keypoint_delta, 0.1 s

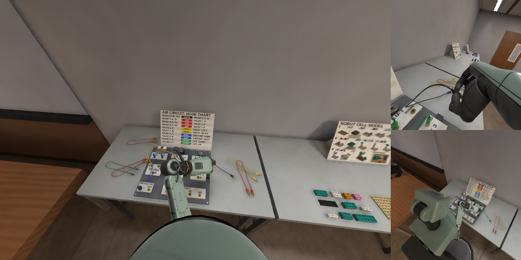R 65 693 418, 26 89 38, 96 -28 0, 0, tips 23 42 128, 25 68 130, 8 55 76, -14 52 67. Base. Head 3 44. Camera 889, 0 70 72, 100 0 0

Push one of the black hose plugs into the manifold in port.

R464517453482478544482480545t503518490i503483489m500499499r500499500 B500500500
